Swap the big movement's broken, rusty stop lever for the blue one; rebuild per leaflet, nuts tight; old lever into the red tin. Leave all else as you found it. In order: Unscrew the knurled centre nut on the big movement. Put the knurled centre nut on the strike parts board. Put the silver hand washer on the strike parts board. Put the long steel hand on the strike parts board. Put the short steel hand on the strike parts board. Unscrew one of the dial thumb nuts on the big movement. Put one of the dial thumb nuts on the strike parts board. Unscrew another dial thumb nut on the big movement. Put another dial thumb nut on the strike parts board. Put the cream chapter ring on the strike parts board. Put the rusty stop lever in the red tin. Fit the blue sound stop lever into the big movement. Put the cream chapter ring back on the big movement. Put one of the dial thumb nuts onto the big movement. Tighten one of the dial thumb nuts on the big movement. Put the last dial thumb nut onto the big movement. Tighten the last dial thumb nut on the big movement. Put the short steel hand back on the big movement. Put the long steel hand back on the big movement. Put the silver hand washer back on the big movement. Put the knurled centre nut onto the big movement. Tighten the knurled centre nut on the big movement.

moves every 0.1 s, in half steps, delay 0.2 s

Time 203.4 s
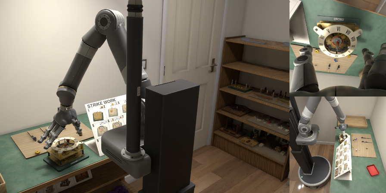C520 R402671565485598512434500425152t500407676i530625656m500591678r470622659e466521544

R500516500
R500532502
R498538501
R500530500
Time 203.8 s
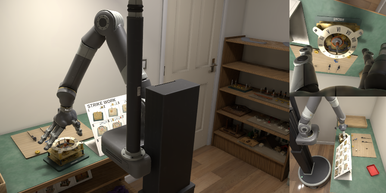C520 R402673565486598512434500425152t500407676i530625656m500591678r470622659e465522545

R502516499
hold
R500500500
hold
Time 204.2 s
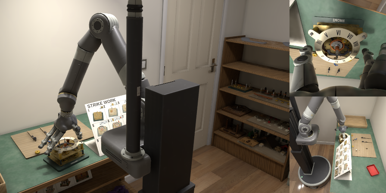C520 R402679565485598512434500425152t500407676i530625656m500591678r470622659e460525546

Rt500504500m500496500r500502498
Rt500505500m500495500
Rt500505500m500496500
Rt500504500m500496500r500503497
Rt500504500m500496500
Rm500496500
Rt500503500m500496500
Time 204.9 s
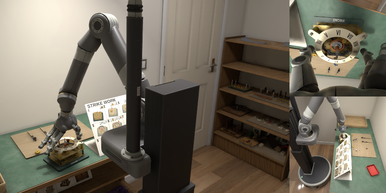C520 R402679565485598512434500425146t500414676i530625656m500584679r470621660e460525545

Rt500498500m500496500
Rt500499500m500501500
Rt500506502i500497503m500492502r500502498
Rt500514503i500493506m500481503r500499501
Rt500518503i500493506m500474503r500495504
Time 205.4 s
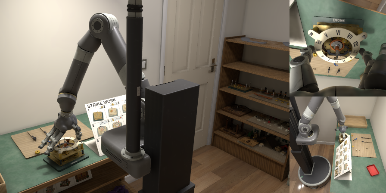C520 R402679565485598512434500425143t500414676i530625656m500580678r470621661e460525545

Rt500516503i500492506r500493505
Rt500516503i500492506m500475503r500492506
Ri500492506r500492505
Ri500492505r500492505
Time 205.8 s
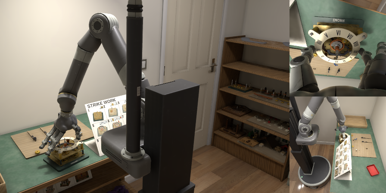C520 R402679565485598512434500425137t500417677i530618663m500578679r470615665e460525545

Ri500492505r500493504
Ri500507495r500507495
Ri500509494
hold
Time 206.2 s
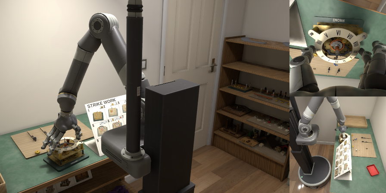C520 R402679565485598512434500425137t500417677i530608670m500578679r470606671e460525545

Ri500508494r500508494
Ri500508493r500508494
Rr500508494
Ri500503497r500508493
